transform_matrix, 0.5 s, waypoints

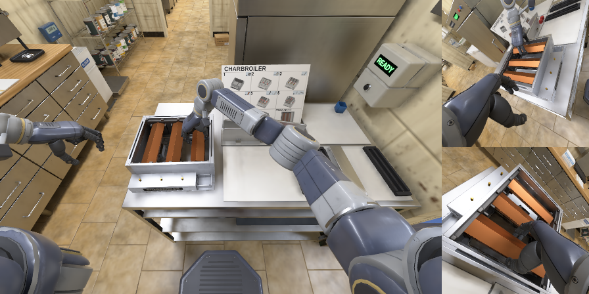R 568 94 113, 5 -24 -97, -3 97 -24, 51, tips 15 18 124, 24 84 125, 7 84 125, -11 43 56, -22 42 51. L 403 403 238, -1 -1 -100, -76 65 0, 56, tips 15 -11 125, 24 -82 125, 6 -82 125, -10 -40 66, -21 -39 60. Base. Head 0 52. Camera 110 2 648, 61 0 -79, 0 -100 0
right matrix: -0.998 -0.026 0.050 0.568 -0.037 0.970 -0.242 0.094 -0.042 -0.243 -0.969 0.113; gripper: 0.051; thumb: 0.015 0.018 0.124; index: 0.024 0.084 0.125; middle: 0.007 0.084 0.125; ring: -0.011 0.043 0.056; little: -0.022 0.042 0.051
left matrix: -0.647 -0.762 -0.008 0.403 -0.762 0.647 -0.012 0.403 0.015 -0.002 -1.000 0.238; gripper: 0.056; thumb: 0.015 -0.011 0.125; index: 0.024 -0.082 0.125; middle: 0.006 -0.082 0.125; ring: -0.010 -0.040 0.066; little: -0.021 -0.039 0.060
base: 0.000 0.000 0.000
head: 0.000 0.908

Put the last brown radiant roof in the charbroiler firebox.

right matrix: -0.999 -0.036 0.011 0.568 -0.037 0.996 -0.075 0.096 -0.009 -0.076 -0.997 0.103; gripper: 0.036; thumb: 0.016 0.037 0.120; index: 0.023 0.074 0.125; middle: 0.006 0.072 0.123; ring: -0.011 0.043 0.055; little: -0.021 0.041 0.051
left matrix: -0.647 -0.762 -0.008 0.402 -0.762 0.647 -0.012 0.403 0.014 -0.002 -1.000 0.238; index: 0.024 -0.081 0.125; middle: 0.006 -0.083 0.125
base: 0.000 0.000 -0.001
